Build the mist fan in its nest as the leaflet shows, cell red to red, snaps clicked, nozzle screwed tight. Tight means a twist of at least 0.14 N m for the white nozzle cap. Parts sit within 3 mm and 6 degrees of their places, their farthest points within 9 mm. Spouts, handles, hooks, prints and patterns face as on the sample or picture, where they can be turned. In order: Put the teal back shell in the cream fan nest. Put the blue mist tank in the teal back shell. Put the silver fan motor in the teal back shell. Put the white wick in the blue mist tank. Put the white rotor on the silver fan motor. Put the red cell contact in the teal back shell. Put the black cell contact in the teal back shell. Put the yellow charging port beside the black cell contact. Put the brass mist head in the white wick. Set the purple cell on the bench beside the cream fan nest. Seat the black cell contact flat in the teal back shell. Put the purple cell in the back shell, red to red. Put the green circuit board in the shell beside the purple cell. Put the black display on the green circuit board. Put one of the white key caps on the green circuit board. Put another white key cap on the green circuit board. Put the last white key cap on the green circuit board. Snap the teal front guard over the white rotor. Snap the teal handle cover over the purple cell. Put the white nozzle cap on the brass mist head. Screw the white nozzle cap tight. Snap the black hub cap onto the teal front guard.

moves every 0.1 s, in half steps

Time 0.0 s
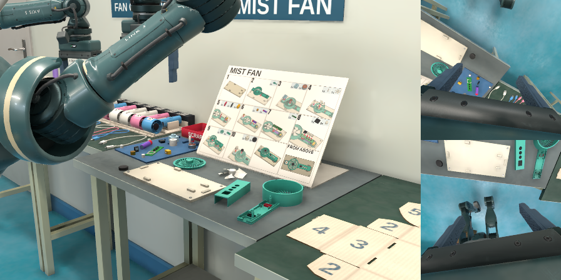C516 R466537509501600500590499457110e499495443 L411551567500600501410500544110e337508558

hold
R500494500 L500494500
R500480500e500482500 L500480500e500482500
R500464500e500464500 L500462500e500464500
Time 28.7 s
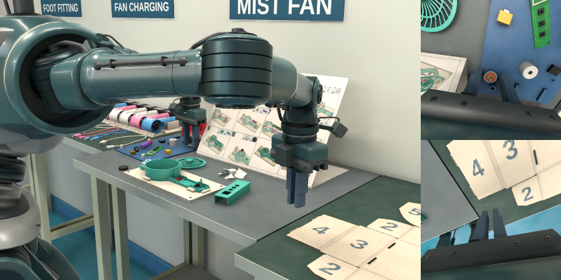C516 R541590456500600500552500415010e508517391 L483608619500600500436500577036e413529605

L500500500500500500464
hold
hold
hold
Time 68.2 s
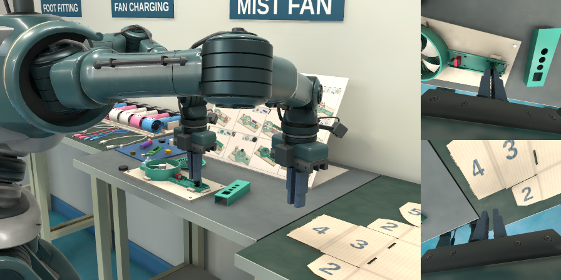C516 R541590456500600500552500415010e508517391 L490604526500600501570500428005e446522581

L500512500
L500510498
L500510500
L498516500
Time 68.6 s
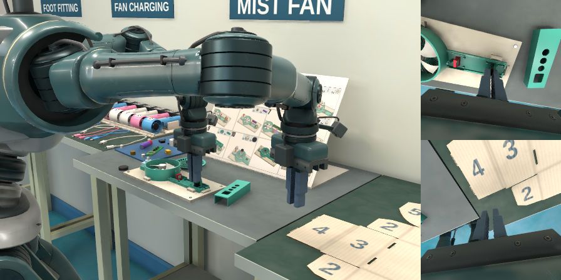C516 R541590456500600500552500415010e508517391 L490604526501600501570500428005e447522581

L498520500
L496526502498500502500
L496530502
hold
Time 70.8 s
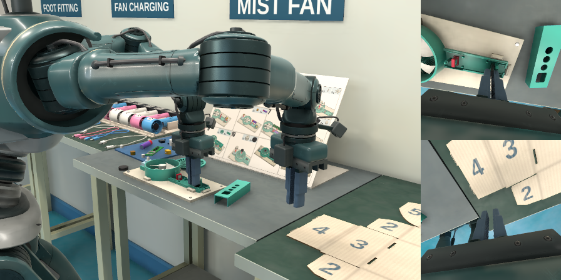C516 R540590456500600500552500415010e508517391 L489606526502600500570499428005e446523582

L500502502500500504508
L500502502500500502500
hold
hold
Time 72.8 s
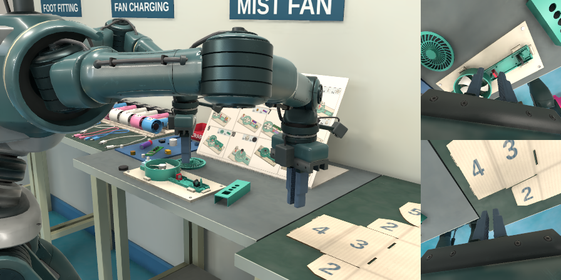C516 R541590456500600500552500415010e508517391 L483596545500600500492500400030e433517594

L489498532500536500500
L489498532500536500500
L491498532500538500500
L491498534500538500500
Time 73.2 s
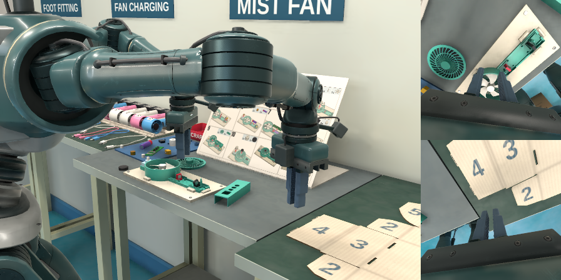C516 R541590456500600500552500415010e508517391 L481596552500600500464500407030e427517598

L489498534500538500500
L489498532502538500500
L489500532502536500500
L489500532500536500500
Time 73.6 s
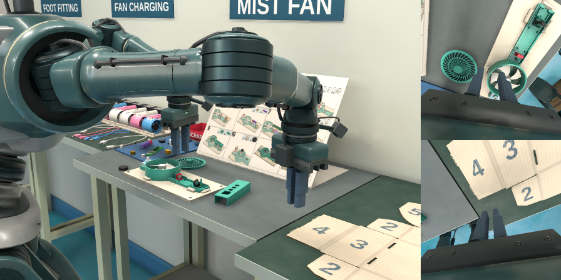C516 R541590456500600500552500415010e508517391 L478595559500600501440501420030e422517601

L491500532500538500500e476494511
L491500532500538500500
L491500532500538500500
L489500532500538500500
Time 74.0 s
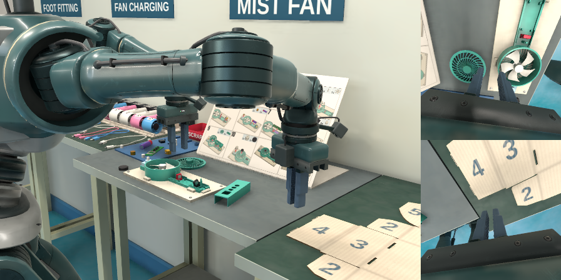C516 R541590456500600500552500415010e508517391 L476595566501600500420501440030e416517603

L489500534500538500500
L489502532500536500500
L489502532500536500500
L489502532500538500500
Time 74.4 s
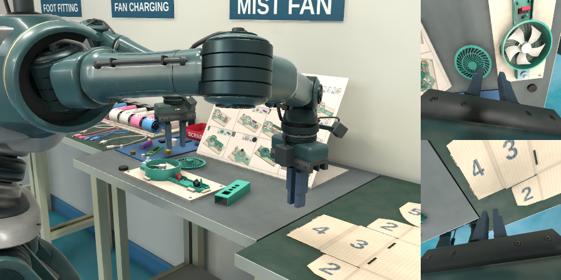C516 R541590456500600500552500415010e508517391 L474595573501600500406501465030e410518606

L489502532500538500500
L489502532502538500500
L489502534502538500500
L489502534500538502500
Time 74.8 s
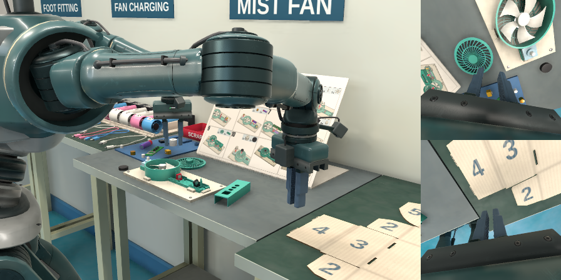C516 R541590456500600500552500415010e508517391 L472596580501600500400501493030e405519607

L489502532500536502500
L491504532500536500500e484494503
L491504532500538500500e484494503
L491504532500538500500e478500505
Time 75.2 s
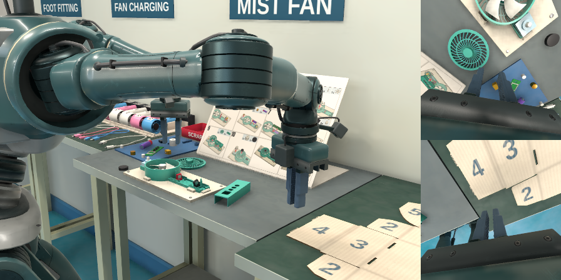C516 R541590456500600500552500415010e508518391 L469596587500600500402500521030e401518608

L489506532500538500500
L489506532500538500500
L491506530500536500500
L491508530500534500500
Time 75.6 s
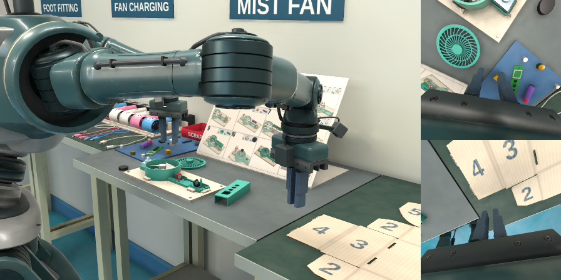C516 R541590456500600500552500415010e508517391 L467598593500600500410500544030e398519609

L495506518500522500500
L498502506
hold
hold
L496506512500516500500
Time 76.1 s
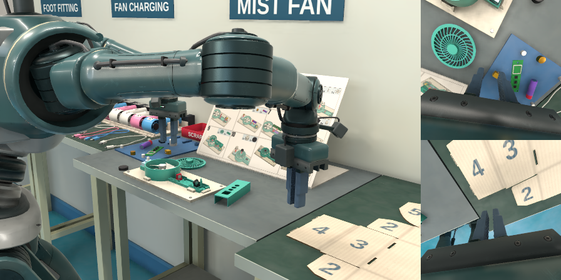C516 R541590456500600500552500415010e508517391 L467598596500600500415500552030e396520609

L493512524500532500500
L491518528500538500500
L491520526502536500500
L495522518502532500500
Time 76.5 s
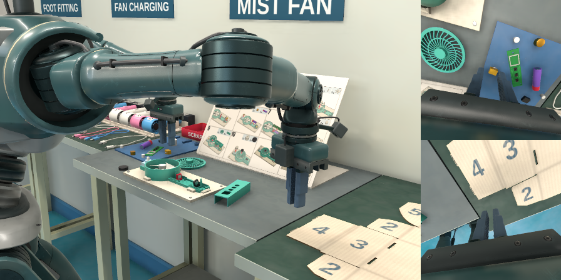C516 R541590456500600500552500415010e508517391 L465602601500600500431500572030e394522609

L496522510500528500500
L498514504500516500500
hold
L500500498500500500500
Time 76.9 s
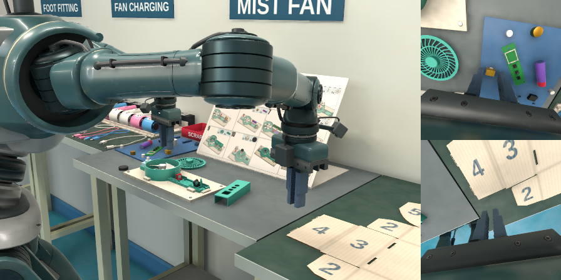C516 R541590456500600500552500415010e508517391 L464605603500600501441500581030e394523609

hold
L500500500
L500506500
L500512500
L500514500
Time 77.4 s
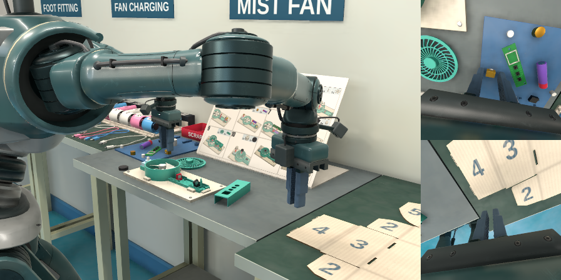C516 R541590456500600500552500415010e508517391 L465607603500600500441500581030e395524609

L500512500
hold
hold
L500500500500500500484
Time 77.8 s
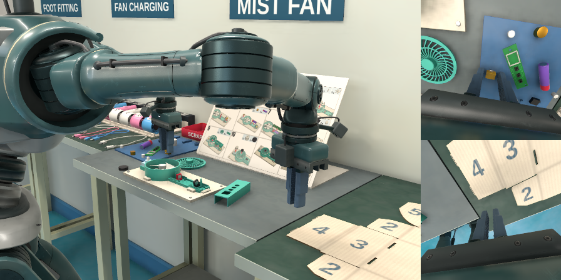C516 R541590456500600500552500415010e508517391 L465608603500600500441500581029e395524609

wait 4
L500500500500500500495
hold
hold
L502484500500494500500
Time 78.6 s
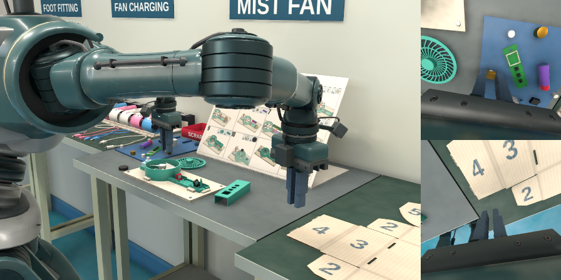C516 R541590456500600500552500415010e508517391 L464608602500600500441500581018e395524609

L504466494500488500500
L509456478500478500500e504476498
Re500498500 L513456460500468500500
L520460447500462500500
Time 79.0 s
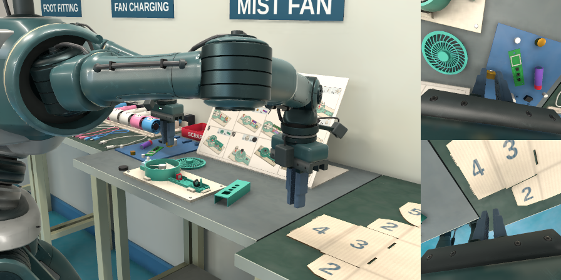C516 R541590456500600499552500415010e508518391 L466601599501600501431500572018e396520609

L522472441500462500500
L524484437498462500500
L526486435498460500500
L526488433500460500500
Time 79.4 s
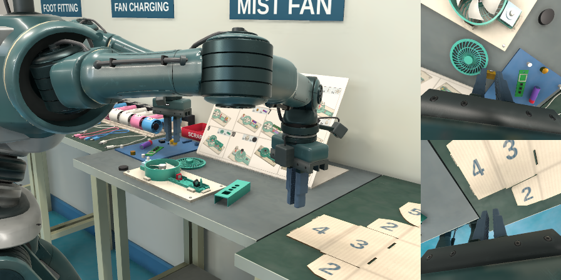C516 R541590456500600499552500415010e508517391 L471595586500600500413500550018e403517608

L524492433500462500500
L524496435500462500500
L526498433500462500500
L526498433500462500500
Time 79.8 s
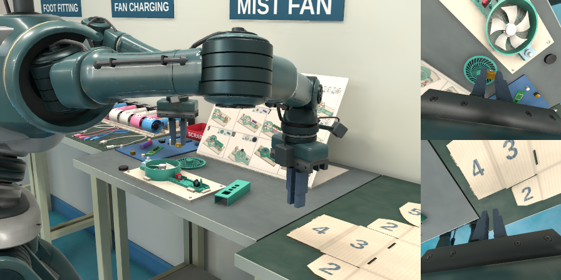C516 R541590456500600499552500415010e508517391 L476593572500600501403500523018e414516604

L524498435498462498500
L524500435498462498500
L526500435500462500500
L526502435500462500500
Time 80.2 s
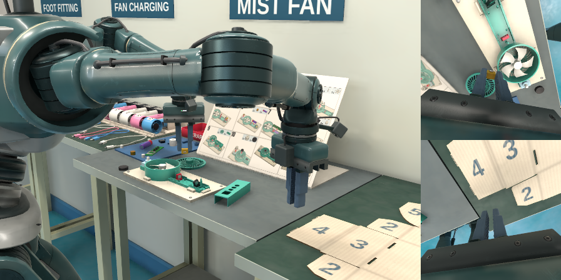C516 R541590456500600499552500415010e508517391 L482593556500600500400500491018e425516599

L526502433500460500500
L526502433500460500500e553498462
L526504433500462500500e551498460
L524506435498462498500e547498458
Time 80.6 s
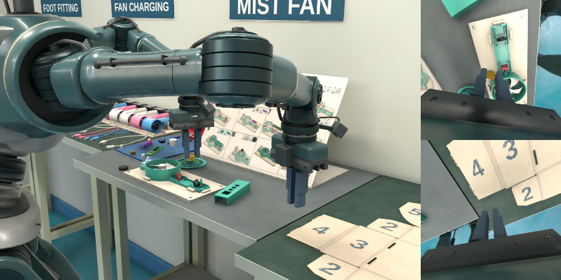C516 R541590456500600500552500415010e508517391 L488594541500600501407500463018e437516591

L524508435498462498500e545506458
L526512435500462500500e547512454
L524516437500462500500e544514452
L516522453500468500500e531514465
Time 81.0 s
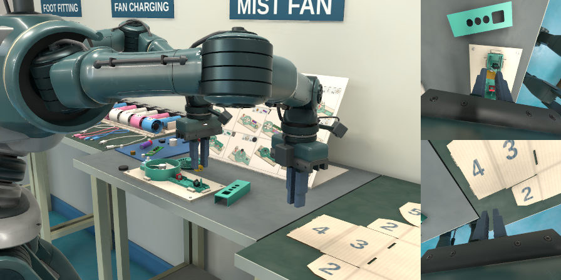C516 R541590456500600500552500415010e508517391 L492596529500600500419500441018e446518581

L511522472500478500500e519514477
L506516488500488498500e510506488
hold
L500498500500500500500
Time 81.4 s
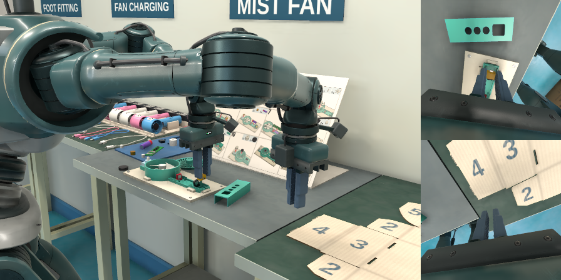C516 R541591456500600499552500415010e508517391 L495600523501600501429501430018e449520578

hold
hold
L500502502
L500508502
